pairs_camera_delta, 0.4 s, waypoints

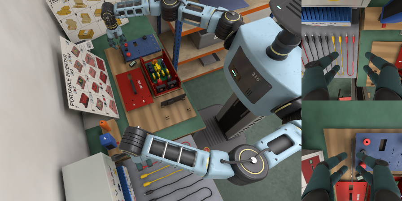R -196 -338 1069, 7 44 90, 93 -35 10, 19, tips 19 -18 131, 19 18 131, -19 18 131, -19 -18 131. L -36 211 695, 6 44 90, -35 -83 43, 60, tips 19 38 131, 19 -38 131, -19 -38 131, -19 37 131. Base. Camera 896, -6 -43 -90

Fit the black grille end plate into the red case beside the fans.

R: position x=+3 y=+9 z=+19 rotation rx=+0.3 ry=-0.1 rz=+0.0 grip=-1 thumb thumb_x=+0 thumb_y=+2 thumb_z=+0 index index_x=+0 index_y=-2 index_z=+0 middle middle_x=+0 middle_y=-2 middle_z=+0 ring ring_x=+0 ring_y=+3 ring_z=+0 | L: position x=+0 y=+0 z=+0 rotation rx=+0.1 ry=+0.0 rz=+0.0 grip=-1 thumb thumb_x=+0 thumb_y=+0 thumb_z=+0 index index_x=+0 index_y=+0 index_z=+0 middle middle_x=+0 middle_y=+0 middle_z=+0 ring ring_x=+0 ring_y=+0 ring_z=+0 | base forward=+0 left=+0 turn_left=+0.0
